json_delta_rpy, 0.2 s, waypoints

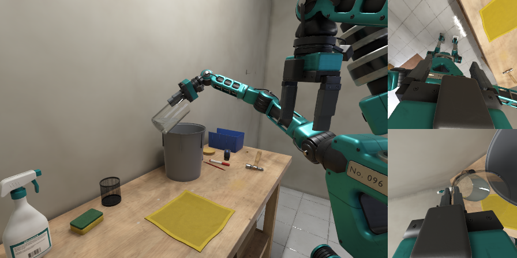R 503 -648 418, 83 10 -55, -51 -29 -81, 10. L 281 -41 463, 0 0 -100, 0 -100 0, 94. Camera 575 331 545, -18 -95 -25, -98 18 2

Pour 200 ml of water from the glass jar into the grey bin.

{"right": {"position": {"x": 7.3, "y": -16.7, "z": 1.0}, "rotation": {"roll": 0.9, "pitch": -2.4, "yaw": -0.3}, "grip": 0.00}, "left": {"position": {"x": -0.7, "y": 0.8, "z": 0.2}}}
